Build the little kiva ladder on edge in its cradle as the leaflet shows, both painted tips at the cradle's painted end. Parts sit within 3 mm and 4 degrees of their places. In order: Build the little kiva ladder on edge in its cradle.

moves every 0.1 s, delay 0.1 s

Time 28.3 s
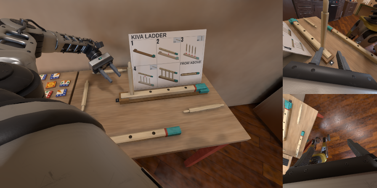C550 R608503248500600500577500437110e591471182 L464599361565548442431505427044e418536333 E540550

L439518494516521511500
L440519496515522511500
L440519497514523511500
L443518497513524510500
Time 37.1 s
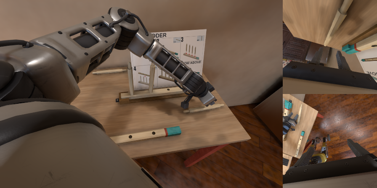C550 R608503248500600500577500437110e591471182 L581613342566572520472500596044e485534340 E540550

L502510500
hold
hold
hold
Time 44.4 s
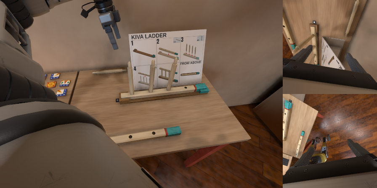C550 R608503248500600500577500437110e591471182 L467570392522597495494506600110e420519334 E540550

L462543521504495492500
L469550518503496495500
L477555514503497497500
L483559510502498498500e510510508
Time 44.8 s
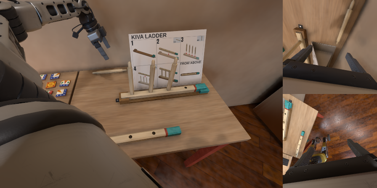C550 R608503248500600500577500437110e591471182 L451590401532595503486501599110e414525330 E540550

L489557507e518513511
L495549504e518514509
L499537501501500500500
L500523500
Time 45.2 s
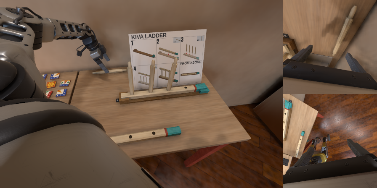C550 R608503248500600500577500437110e591471182 L447613403533594505485500599110e420531335 E540550

L500512500
L500505500
hold
hold
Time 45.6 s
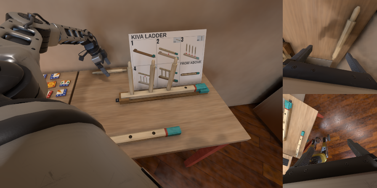C550 R608503248500600500577500437110e591471182 L447618403534594505485500599110e423534336 E540550

L500507500
L501515500
L501522499
L500525499
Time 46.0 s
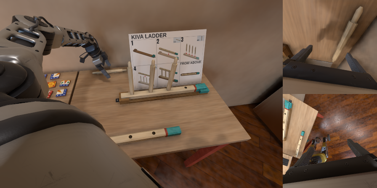C550 R608503248500600500577500437110e591471182 L447623403533594505485500599110e425537337 E540550

L500520500
L500512500500500500460
L500505500500500500460
L500501500500500500460
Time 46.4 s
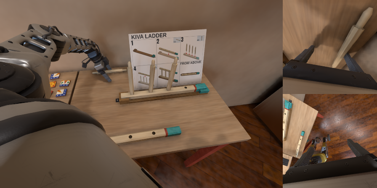C550 R608503248500600500577500437110e591471182 L447630403534594505485500599069e429542337 E540550

L500500500500500500460
L500500500500500500460
L500500500500500500471
hold
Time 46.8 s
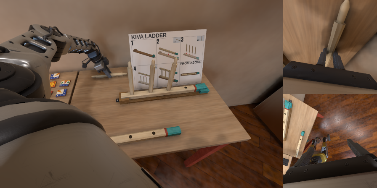C550 R608503248500600500577500437110e591471182 L447630403534594505485500599021e429542337 E540550

hold
L500498500
L500491500
L500480500
L500465499
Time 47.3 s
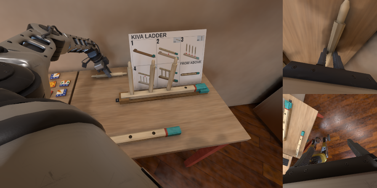C550 R608503248500600500577500437110e591471182 L447627403534594505485500599020e426538337 E540550

L501452499
L502443498499502499500
L503438496499503499500
L505436495499504499500
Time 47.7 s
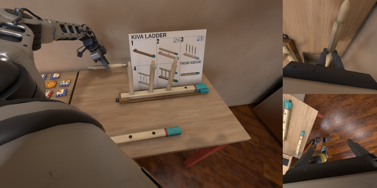C550 R608503248500600500577500437110e591471182 L448605402534594504487500599020e416528332 E540550

L508436493500507499500
L513438489500511499500
L518440486500514498500e499488498
L526445483501520496500e502488500
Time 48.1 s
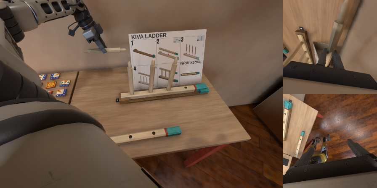C550 R608503248500600500577500437110e591471182 L451581399536593502497500600020e412525329 E540550

L534452480504526495500e505489503
L544466481508529496500
L552478484512530497500
L558489491515527499500
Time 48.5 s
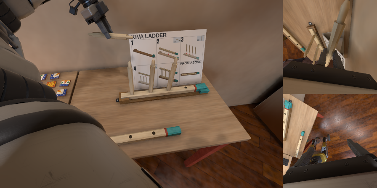C550 R608503248500600500577500437110e591471182 L468559391540592494537489592020e415519331 E540550

L560496498517524500500
L561502503518521502500
L561505507520518504500
L560508509522515507500
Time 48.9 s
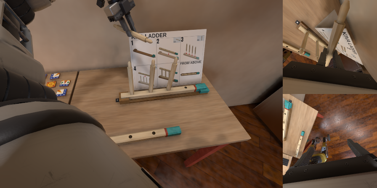C550 R608503248500600500577500437110e591471182 L495558391537593505567470568020e427515337 E540550

L559509509524513509500e538487512
L558511507526512511500
L556510504527510513500
L553512499529508516500
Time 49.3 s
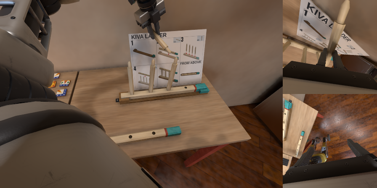C550 R608503248500600500577500437110e591471182 L520562394525591532584463540020e446510343 E540550

L550511495531506518500
L545510487532504520500
L540510481532502521500
L536512474531499521500
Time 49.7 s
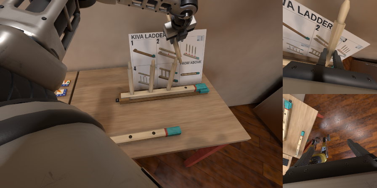C550 R608503248500600500577500437110e591471182 L541567390505573569596477517020e474507341 E540550

L534514469529497519500
L531521464524497516500
L526529463518498512500
L518535471510499506500
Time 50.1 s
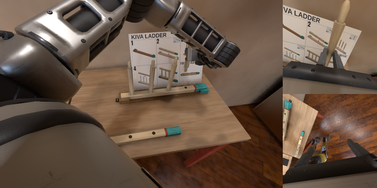C550 R608503248500600500577500437110e591471182 L556575376487540591599498515020e504518329 E540550

L510535482
L504527492
L501516498
L500507500
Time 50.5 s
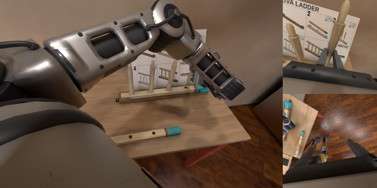C550 R608503248500600500577500437110e591471182 L560588370485534593599500516020e510527325 E540550

hold
hold
hold
L500505500
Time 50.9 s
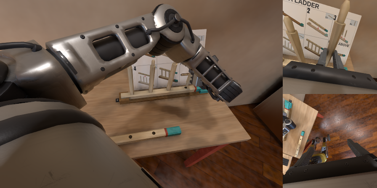C550 R608503248500600500577500437110e591471182 L560589370485534593599500516020e510528325 E540550

L500511500
L500514500
L500515500e500516499
L499516500e498518500
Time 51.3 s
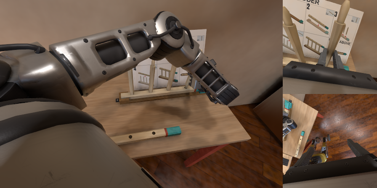C550 R608503248500600500577500437110e591471182 L560595370485534593599500516020e511533324 E540550

L499516500
L500512500
L500509500
hold
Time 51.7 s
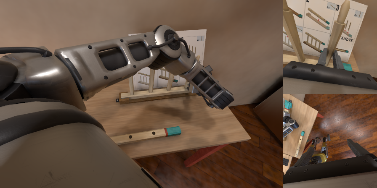C550 R608503248500600500577500437110e591471182 L560600370485534593599500516020e511538323 E540550

hold
hold
L500501500499500500524
hold
L500501500
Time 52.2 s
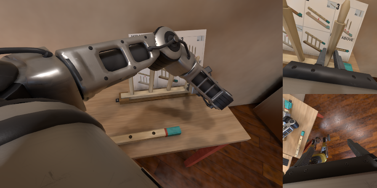C550 R608503248500600500577500437110e591471182 L560601370485534593599500516044e511538323 E540550

hold
L501498496
L502495488
L502492478
L501491470499499500500
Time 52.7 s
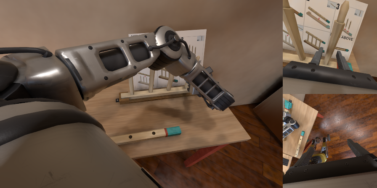C550 R608503248500600500577500437110e591471182 L560599366485535593599500516044e512536322 E540550

L492495466495494498516
L476502466488488494500
L462509466483482491500
L453513466482476489500
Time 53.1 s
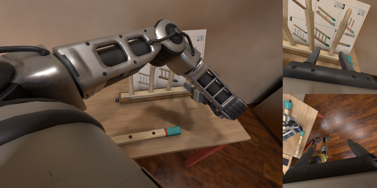C550 R608503248500600500577500437110e591471182 L556598353479544588597497524060e511534324 E540550

L449513466483473489500e475496521
L448512466485472489500e478487518
L447511465487472489500e477484517
L446510465489471490500e468493520
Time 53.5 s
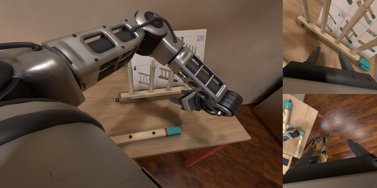C550 R608503248500600500577500437110e591471182 L533604336460570559577491563060e498529334 E540550

L446509466490470490500e461502521
L447509466491470490500
L448508466493470491500
L449508465494470491500
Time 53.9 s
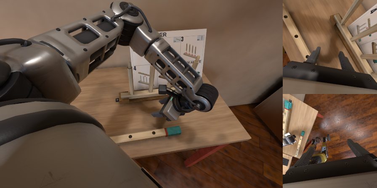C550 R608502248500600500577500437110e591471182 L512606323453582533548492588060e485530341 E540550

L450509464494470491500
L452510464494470491500e442515505
L458511467495473492500
L467513474496480494500
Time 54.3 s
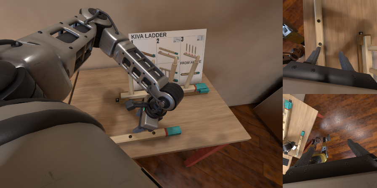C550 R608502248500600500577500437110e591471182 L491610307457590506504496600060e461535345 E540550

L479513483498487497500
L490512492499494499500
L497509498
hold
